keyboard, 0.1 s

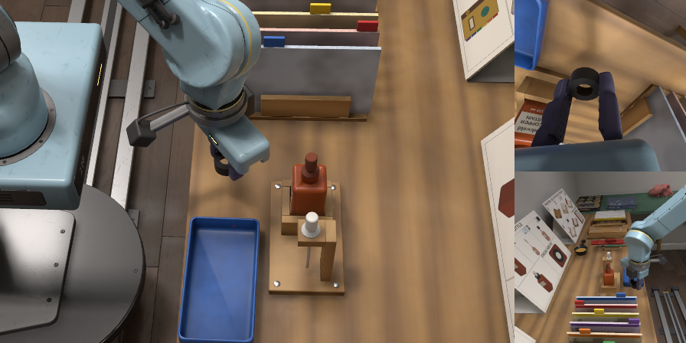R -49 794 569, 0 100 0, -58 0 82, 29. Camera 866, 0 83 56, 100 0 0

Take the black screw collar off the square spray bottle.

> d1 f18 w1 e6 x29
